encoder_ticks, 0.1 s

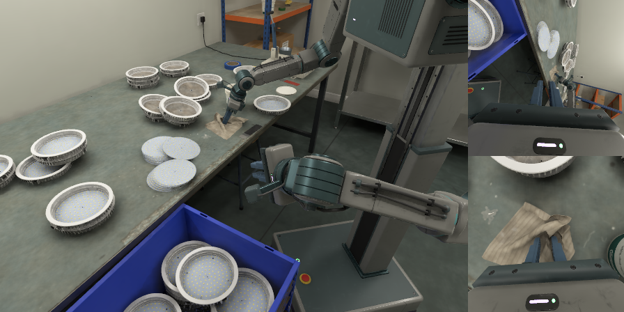R joints -15 34 94 25 -56 -159, 432 -491 767, 39 -11 -91, -26 -97 1, 22. L joints -3 22 115 75 -80 -151, 462 171 1003, 24 -83 -51, 10 -50 86, 12. Torso joints 880. Camera 607 657 1412, -15 -79 -59, -98 19 -1
1876,2437,3118,2331,1416,235,22,2018,2300,3360,2906,1135,331,12,880

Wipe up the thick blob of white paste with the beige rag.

1878,2433,3115,2334,1417,232,18,2019,2299,3359,2905,1135,331,12,880
